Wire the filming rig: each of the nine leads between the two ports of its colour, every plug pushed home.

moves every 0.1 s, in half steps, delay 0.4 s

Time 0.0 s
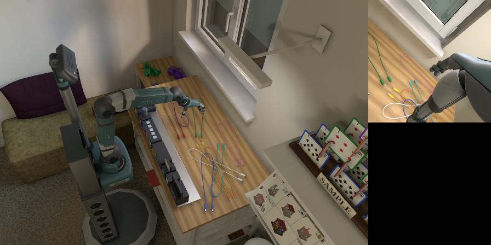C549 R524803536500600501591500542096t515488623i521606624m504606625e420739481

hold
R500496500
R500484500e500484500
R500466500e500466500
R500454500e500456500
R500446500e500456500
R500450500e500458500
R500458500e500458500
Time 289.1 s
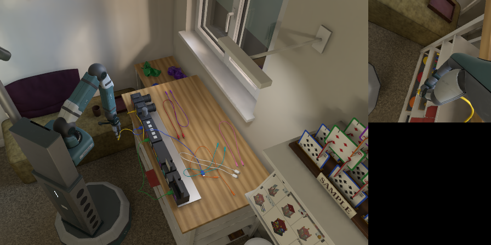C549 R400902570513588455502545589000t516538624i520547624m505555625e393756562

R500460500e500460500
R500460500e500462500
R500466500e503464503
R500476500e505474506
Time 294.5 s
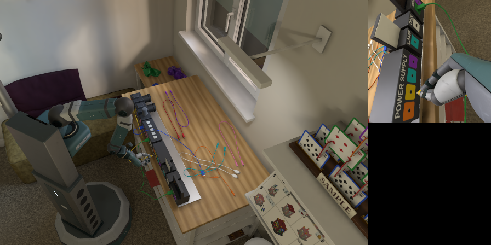C549 R461878510574535558530560426000t515537624i519547624m504555625e437760502

R507500502
R504500502
R507500502
R508500503500500500500
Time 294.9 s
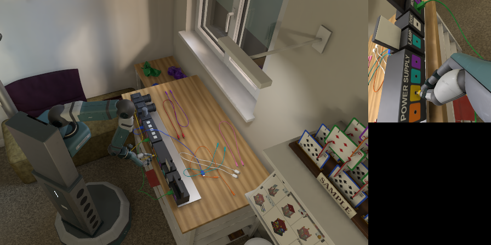C549 R464879511578526557532562428000t515537624i519547624m504555625e438764503

hold
hold
R506500500
hold
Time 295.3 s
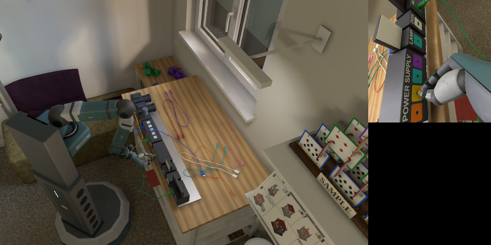C549 R465879511578526557532562429000t515537624i519547624m504555625e438765504

Rt501512496i501492497m501493497
R503500503t500504499i501498499m500498499
Rt500499500i500501500m500501500
R501500502t500497500i499505501m500503500
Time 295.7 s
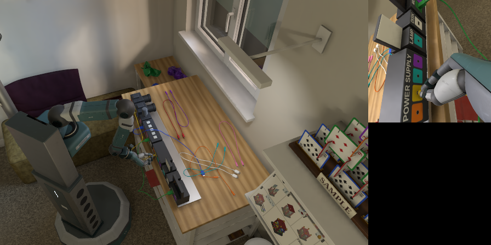C549 R465879511578526558532562429000t515537624i519547624m504555625e438765504

Rt500496500i498508501m500505500
Rt500496500i499516502m500509500
R500500500500500500500i501516501m500506500
R498502501507504499500i502514500
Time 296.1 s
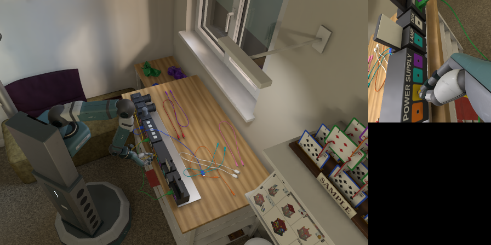C549 R465879511577526558532562429001t515535624i519546624m504556626e438765504

R497504503517510498500t501499500i502506499
R495506504524514497500
R495508504527516497500i501500500
R495508504529516496500
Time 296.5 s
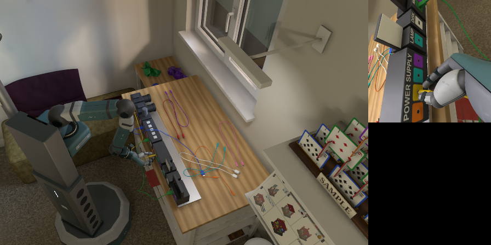C549 R465879511578525558532563429016t514531624i519559626m504563625e438765504

R495506504529516496500
R495504504526514499500
R495506504521510500500
R497504503513506499500
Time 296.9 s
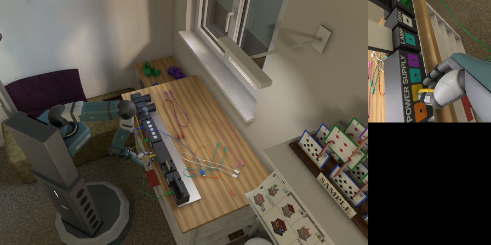C549 R464880512584514553527574439018t515530624i521563625m504563625e438768506

hold
hold
Rt500505500i500495500m500495500
R500502503
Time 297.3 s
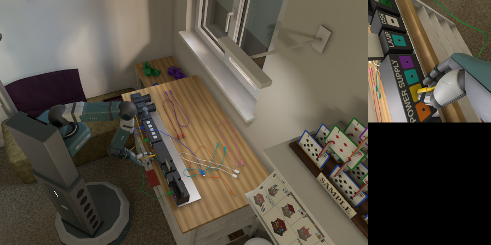C549 R464880513589504546522584450018t515530624i521563625m504563625e439772508

Rt500505500i500495500m500495500
R498500501t500505500i500495500m500494500
Rt500499500i500495500m500495500
Ri500499500m500494500
Rt500502499i500497499m500499499
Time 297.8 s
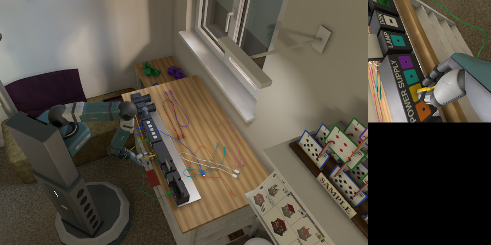C549 R464880513589503546522584451014t515532624i521561626m504561626e439773508

Rt501520493i499488495m501495497
Rt504536483i498477489m501491494
Rt506544474i498470483m501487492
Rt506538478m500490494
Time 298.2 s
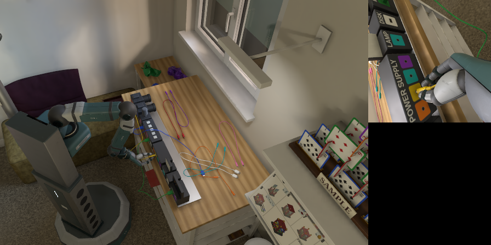C549 R463881513589503546522584451006t515534625i521557626m504555626e439773508

Rt505530484i497474486m500495497
Rt506532482i497471484
Rt507535479i497469482m502495498
Rt508537477i497467481m501494497
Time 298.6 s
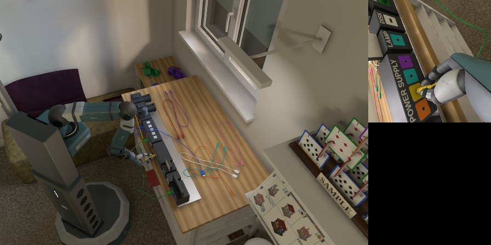C549 R464880513589503546522584451000t515541623i522556626m504549622e439773508

Rt506529484i497475487m501495497
Rt502510496i499491497m500499499
Rt500499500i500501500m500502500
Rt499497500i499503500m499503500
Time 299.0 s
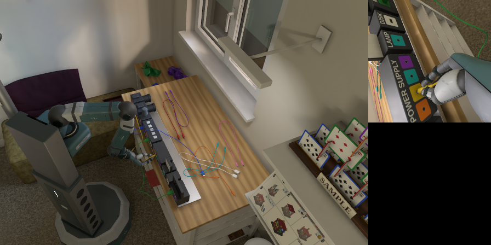C549 R464880513589503546522584451000t514542623i522556626m503548622e439772508

Rt499495500i499504499m499505500
Rt500493501i499504499m499511502
Rt501493501i499503499m500513503
Rt501496501i499501500m501509503
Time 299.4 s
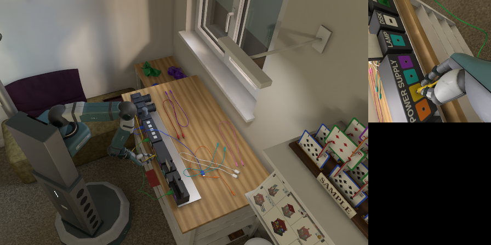C549 R463880513589503546522584451000t515541623i523558626m504548622e439773508

Rt501499501i499499501m501503502
hold
Ri500499500
R500500503
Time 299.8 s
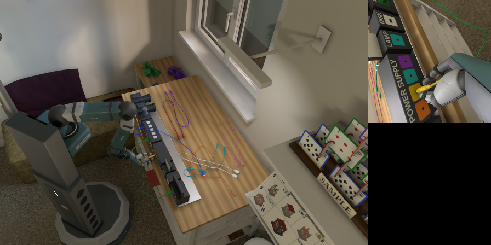C549 R463881513589503546522584451011t514534624i522562625m503558624e439773508

R500502503500498500500
hold
hold
R500500500500500500500
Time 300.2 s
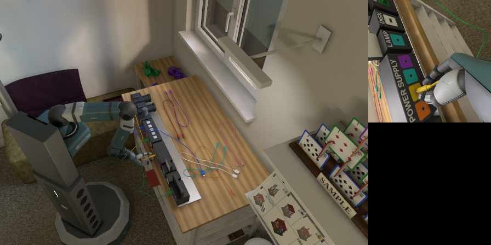C549 R463881513589503546522584451014t515533625i521561626m504561626e439773508

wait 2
Rt500505500i500495500m500494500
hold
Rt500505500i500494500m500494500
Rt500501500i500500499m500494500
Rt501509497i500493497m501497498
Rt503526489i499482493m501493496
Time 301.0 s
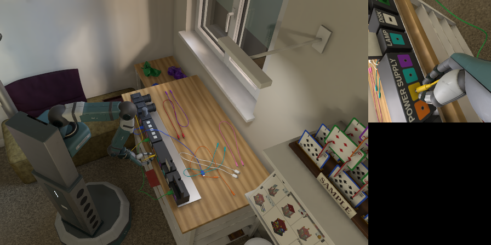C549 R463881513588503547523584451012t515533625i521561626m504560626e439773509

Rt506539478i498472487m501489493
Rt507541474i497469483m501489493
Rt507538476i496466481m500491494
Rt507539475i497467482m500492495
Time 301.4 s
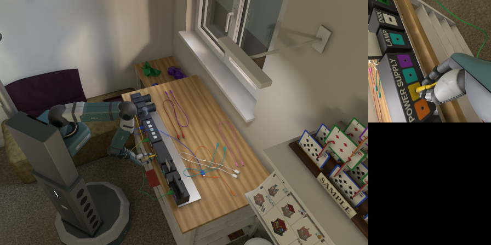C549 R463881513588503547523584451004t515537625i521558625m504553625e439773509

hold
Ri496467482
hold
hold
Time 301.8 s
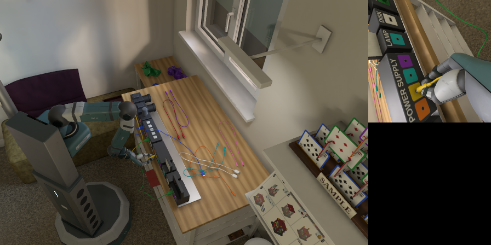C549 R464881513588503547523584451000t515542623i523559626m508548622e439773509

hold
R497496503502502509500
R497492503505502517500
R500490503506504522500
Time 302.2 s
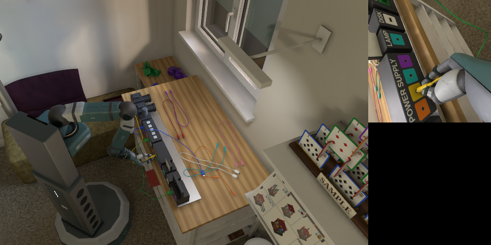C549 R464881513588503546522584451000t513543623i522559626m504547621e439773508

R501490504506504522500
R501492504504504520500
R504492505503504519500
R507494505503502513500
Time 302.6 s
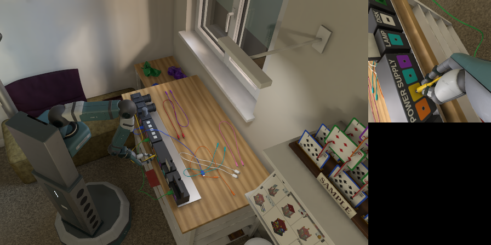C549 R463880513589508545516586452000t513543622i523559626m504547621e438769509

R508496506502502509500
R511498506
R512498508500500503500
R512498508501500502500
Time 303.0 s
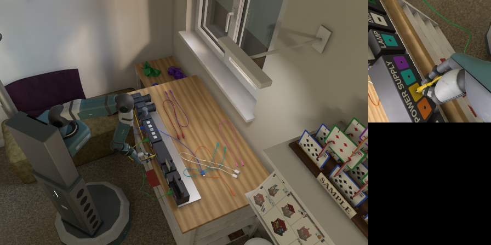C549 R463879513588519543503589455000t513543622i523559626m504547621e436758509

R512498508501500502500
hold
hold
hold
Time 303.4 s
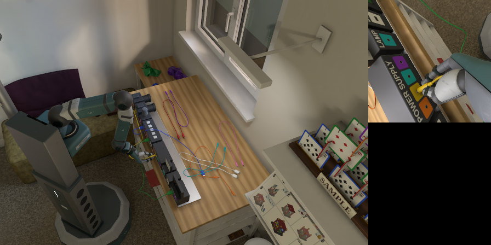C549 R464879514587524542496590456000t513544622i523559626m504547622e435755509

R511498506501500502500
R515496508501502504500
R519496510501502504500
R519498510501500504500
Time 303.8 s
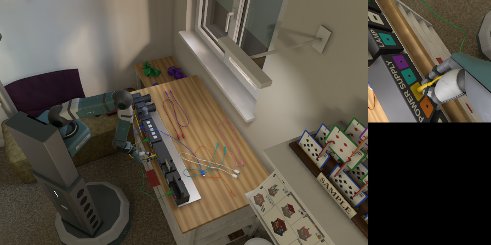C549 R465879514587525542495590457000t513544622i523559626m504547622e435754510

R522498510501500504500
R523496511
R523498511500500500500
hold
